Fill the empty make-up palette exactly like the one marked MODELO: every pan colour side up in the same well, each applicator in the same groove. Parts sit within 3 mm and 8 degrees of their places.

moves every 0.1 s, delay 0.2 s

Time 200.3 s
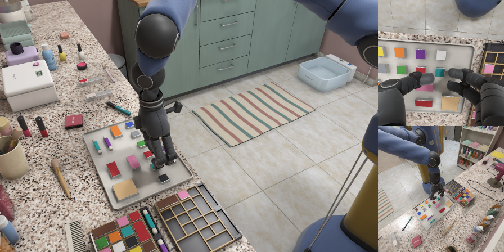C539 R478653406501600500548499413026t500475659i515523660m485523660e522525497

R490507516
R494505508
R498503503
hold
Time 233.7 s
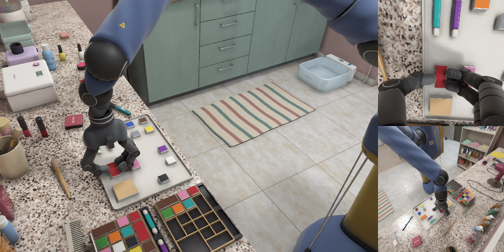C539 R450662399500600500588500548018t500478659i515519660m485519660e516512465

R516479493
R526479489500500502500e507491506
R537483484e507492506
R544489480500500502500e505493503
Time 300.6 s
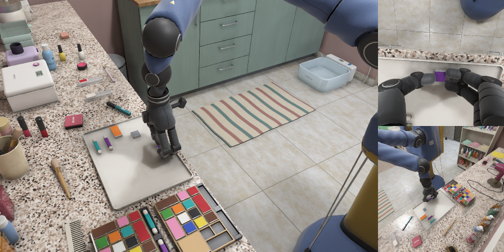C539 R484659419501600501548500412018t500478659i515519660m485518660e526533510

R516483465502499499500
R519488457502500499500m500494497
R521493454
R521496454501500499500
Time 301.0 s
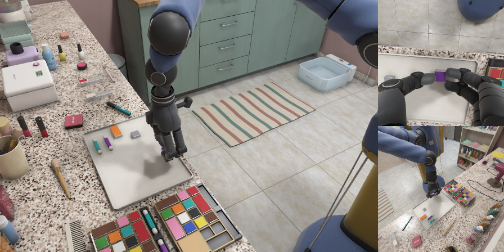C539 R490653405501600504549503413018t500478659i515519660m485518661e523521495

R522498454501500499500
R522499454501500499500
R521499454501500499500
R521498453501500499500
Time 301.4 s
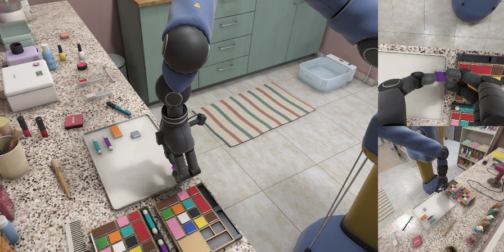C539 R498652386502600507549505413018t500478659i515519660m485518661e518513473

R521498454501500499500e492495453
R521499454501500499500e493498454
R520501457
R518503461501500500500e492508461
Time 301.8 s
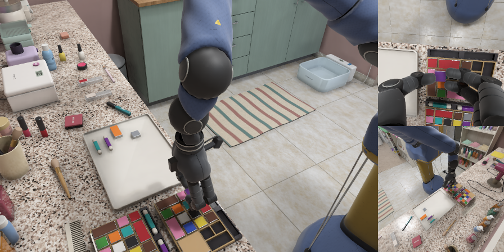C539 R507652366503599510549507413018t500478659i515519660m485518661e516508450

R514505468501500500500e488518471
R511507475501500499500e490517476
R508507484
R506505490
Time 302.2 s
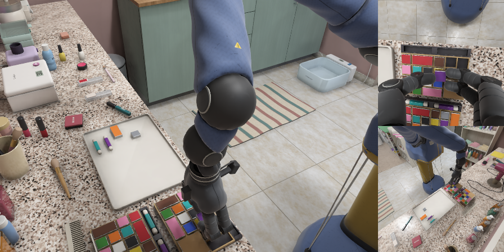C539 R513655351503599512549509413018t500478659i515519660m485518661e513512435

R504503495500500500500
hold
R501500500
hold
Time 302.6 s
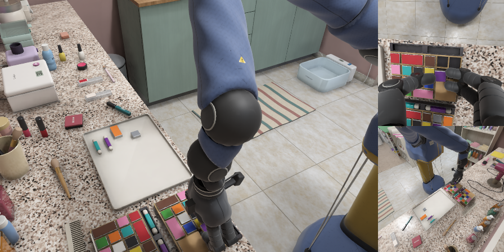C539 R515657348504599513549509413018t500478659i515519660m485518661e512513431

hold
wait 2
R502500499
R502502499
R501503499
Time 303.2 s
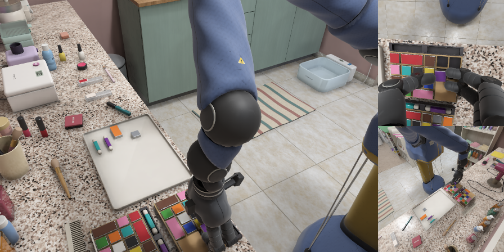C539 R515657349504599513549509413018t500478659i515519660m485518661e512513431

R501503500
R501503499
R501501498
R501500498498500500500
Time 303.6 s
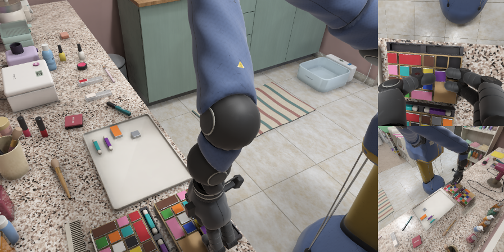C539 R515659348504599513549509413018t500478659i515519660m485518661e512514430

R501500500495500501500
R502501502493500502500
R502501503493500503500
R502500502494500502500
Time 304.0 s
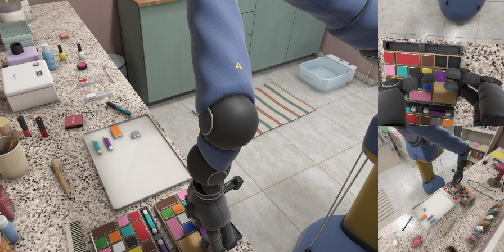C539 R514660348503600508549506413018t500477659i515518660m485518660e511516435

hold
hold
hold
hold
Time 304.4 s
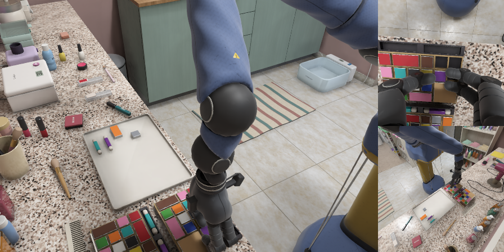C539 R515661348501600502549501413018t500477659i515518660m485518660e510517440

R501499500t500504498i500498499m500497499
R501500500t500501500i500499500m500499500
R501499500t500498500i500502500m500502500
R501496500t500497500i500503500m500503500
R500490502t500495500i500505500m500505500
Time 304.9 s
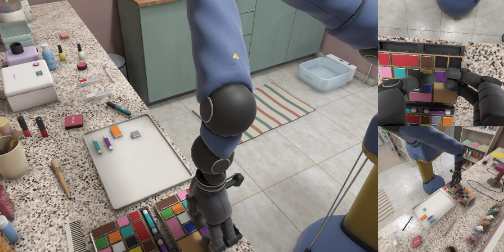C539 R515661348501600502549501413018t500477660i515518660m485518660e510517440

R498484506t500498500
R492482516t500500499
R486483526
R480487536e502506543
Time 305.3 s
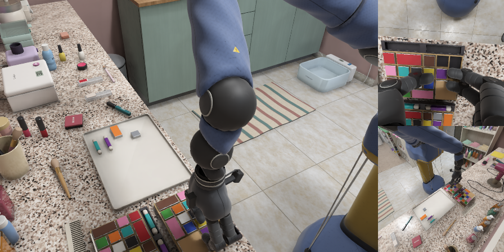C539 R513657350501600502549501413027t500474659i515523660m485523661e512515445

R476491541t500501500
R474496544
R475498544500500501500
R474498545
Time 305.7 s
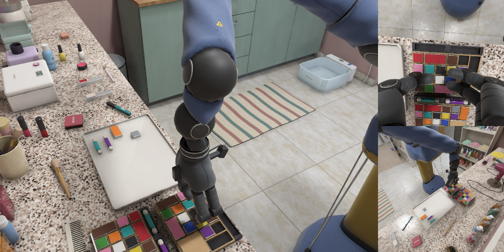C539 R504652366501600501549500413026t500475659i515523660m485523661e514517465

R474498545e506517542
R474499545e506519540
R474499545501501500500
R474498545
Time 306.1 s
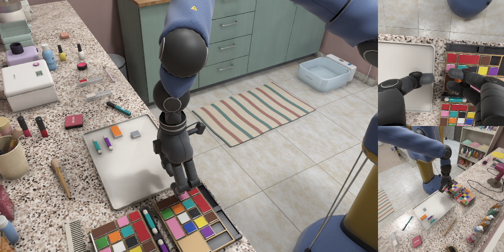C539 R492652385501600500549499413026t500475659i515523660m485523661e517524485

R474498545
R474498545
R474498545e509521531
R474499544e509520528
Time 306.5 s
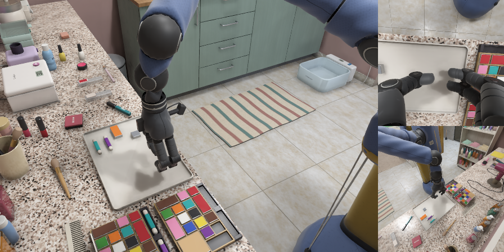C539 R481652404502600500548499412026t500475659i515523660m485523661e521531501

R475499543e511503519
R476500541e512484509
R477500538e510487507
R481503533e506500509
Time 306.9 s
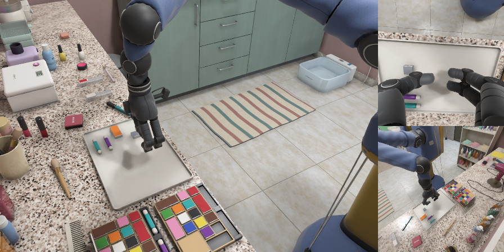C539 R469653423502600499548499412026t500475659i515523660m485523661e527533510

R485507527e504501506
R490507517e502495500
R496506509e500493496
R499502504e499496496
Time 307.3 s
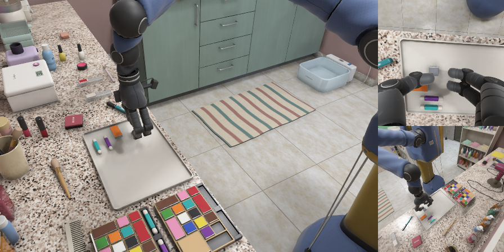C539 R461656436502600500548499412026t500475659i515523660m485523661e529532513

Re499499498
R501499500500501501500
hold
hold
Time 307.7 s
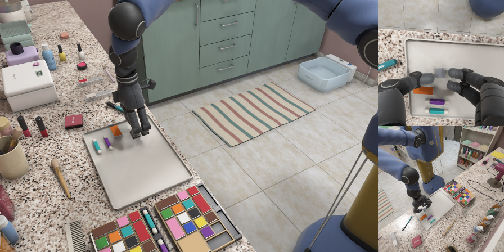C539 R460657438501600500548500412026t500475659i515523660m485523661e529530512

hold
R501504500500499500500
R500511500
R501512501
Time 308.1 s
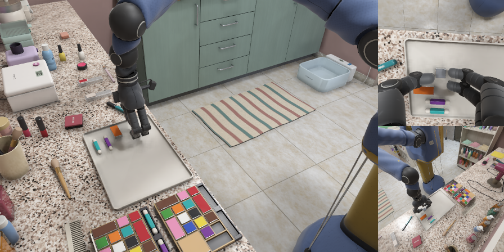C539 R460658437501600500548500412026t500475659i515523660m485523661e529531512

R501506500t500504500i500496500m500495500
R501501499t500505500i500495500
Ri500495500m500494500
Rt500504500i500495500m500494500
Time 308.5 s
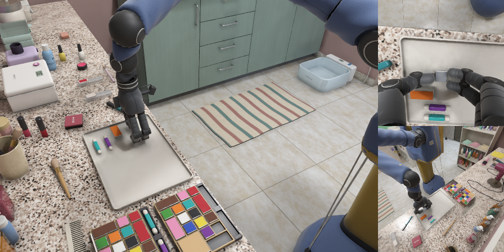C539 R460662437501600500548500412020t500478659i515521660m485520661e528532512

Rt500500499i500499499m500498499
Rt500503497i500497498m500497497
Rt500505496i500496497m500495496
R501497500t500506496
R503490498t500507497i500495498m500494498
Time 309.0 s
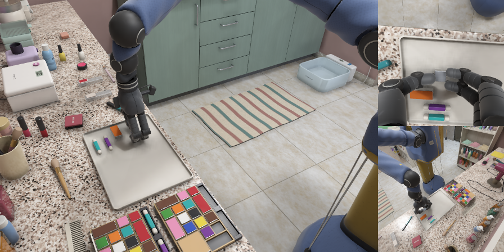C539 R460662437501600500548500412018t500478659i515519660m485519660e528533512

R505483495
R511479487501500500500
R517479477
R524483467502500499500
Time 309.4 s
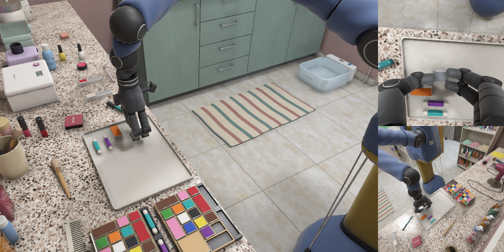C539 R462657435501600501548500412018t500478659i515519660m485519661e529529511

R529488461502500499500
R532494457
R532497456501500499500
R532498456501500499500
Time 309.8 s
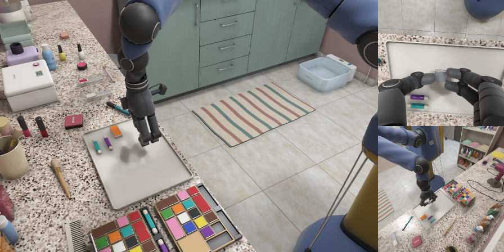C539 R473652419501600504548503412018t500478659i515519660m485519661e526522501

R533499456501499499500
R533499457
R532498456501500499500
R531498457
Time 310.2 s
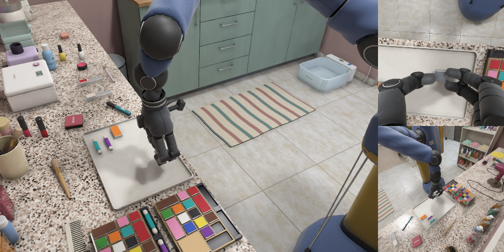C539 R486652401502600507549505413018t500478659i515519660m485519661e522515485

R532498457500500499500
R532498457500500499500
R532498457501500499500
R531499457
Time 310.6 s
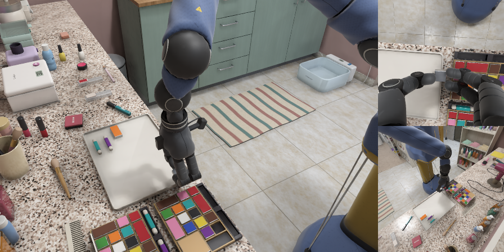C539 R500652382502600509549507413018t500478659i515519660m485519661e519509467

R531499457501500499500e493499458
R530500459e487513465
R527503463501500499500e488515468
R523506470e492510469
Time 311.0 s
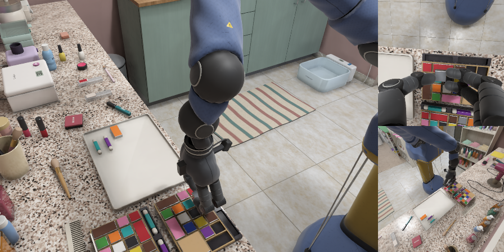C539 R513652364503599512549509413018t500478659i515519660m485519661e516508447

R518507476501500499500
R512506484
R507505490
R504503496
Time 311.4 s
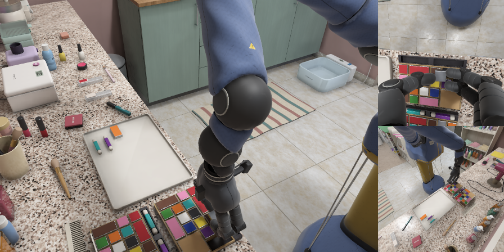C539 R520656354504599514549510413018t500478659i515519660m485519661e514510434

R502501499
R502500500
hold
hold
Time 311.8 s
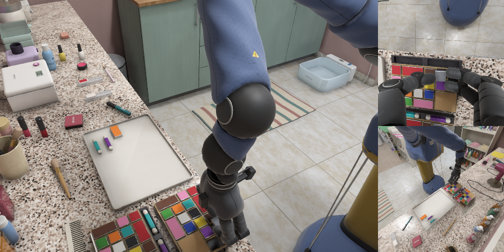C539 R521657353504599513549509413018t500478659i515519660m485519661e514510433

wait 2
R501500499
R500502499
R500504499
R501504499
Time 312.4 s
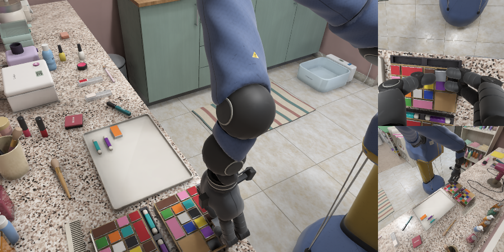C539 R521658352504599513549509413018t500478659i515519660m485519661e513511432

R502503499
R501501499
R501500498
R501501499497500501500
